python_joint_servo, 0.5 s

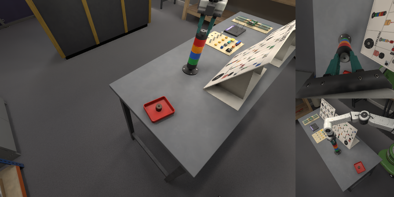R joints 63 98 -106 40 -72 86 40, 844 -418 239, 0 0 -100, -90 -44 0, 33. Torso joints 454. Base. Head -36 54. Camera 501 152 546, 48 -34 -81, -59 -81 0
arm.servo_j([1.093, 1.709, -1.852, 0.705, -1.264, 1.499, 0.698])
arm.gripper.move(0.033)
torso.move(0.454)
base.move(0.000, 0.000, 0.000)
head.move(-0.627, 0.943)

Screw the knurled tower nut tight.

arm.servo_j([1.092, 1.693, -1.806, 0.700, -1.314, 1.519, -0.500])
head.move(-0.626, 0.943)
